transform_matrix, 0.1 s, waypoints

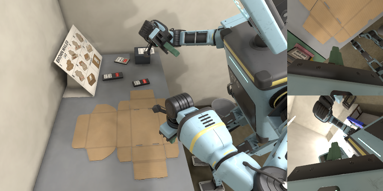R 418 -40 408, -42 91 -1, -58 -28 -77, 0. L 449 191 156, 0 0 -100, -83 -56 0, 0. Base. Camera 591 559 801, -6 -69 -72, -100 8 0
right matrix: 0.697 -0.577 -0.425 0.418 0.318 -0.283 0.905 -0.040 -0.642 -0.766 -0.014 0.408; gripper: 0.000
left matrix: 0.561 -0.828 -0.001 0.449 -0.828 -0.561 0.002 0.191 -0.002 -0.001 -1.000 0.156; gripper: 0.000
base: 0.000 0.000 0.000

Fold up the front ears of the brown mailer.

right matrix: 0.826 -0.472 -0.308 0.430 0.047 -0.486 0.873 -0.036 -0.562 -0.735 -0.379 0.321
left matrix: 0.731 -0.682 -0.002 0.443 -0.682 -0.731 0.002 0.197 -0.003 0.000 -1.000 0.139
